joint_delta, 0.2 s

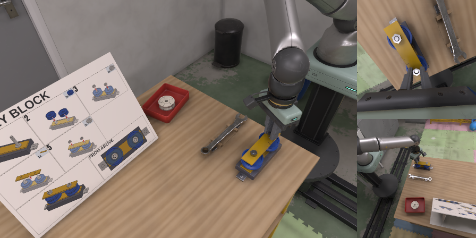R joints 39 54 68 94 -53 70 -115, 588 37 79, 0 0 -100, -39 -92 0, 16. Torso joints 466. Camera 1095 220 662, -46 -52 -72, -70 71 -6

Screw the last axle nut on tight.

R481469454501540470756496
